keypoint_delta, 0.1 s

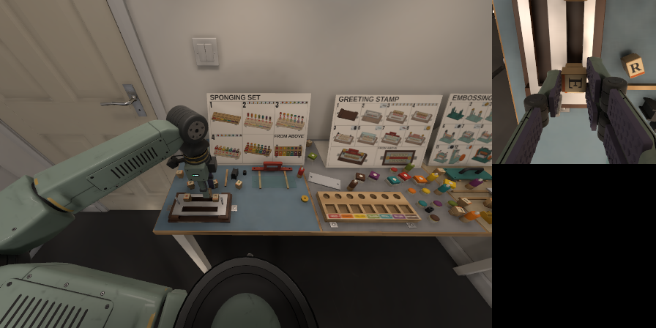R -130 447 319, 0 100 0, 0 0 100, 23. Base. Head 0 46. Camera 539, 0 72 70, 100 0 0

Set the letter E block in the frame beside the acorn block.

R500505501500500503500500493
